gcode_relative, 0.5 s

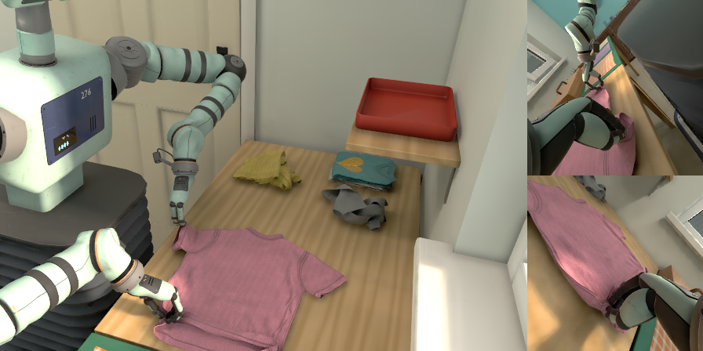R 359 -157 13, 0 0 -100, 97 25 0, 3, tips 14 35 102, 18 50 103, 4 52 104. L 275 90 57, 0 0 -100, -31 95 0, 0, tips 13 -38 102, 18 -45 104, 4 -45 104. Base. Camera 719 -689 723, -24 82 -52, 95 30 2

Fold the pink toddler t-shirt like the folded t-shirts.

T1 G91 G1 X3.9 Y1.6 Z0.1 A0.0 B0.0 C0.0 S0.0
T1 M100 (thumb) -0.1 2.9 -0.5
T1 M100 (index) 0.2 -3.3 -0.2
T1 M100 (middle) 0.0 -2.1 -0.1
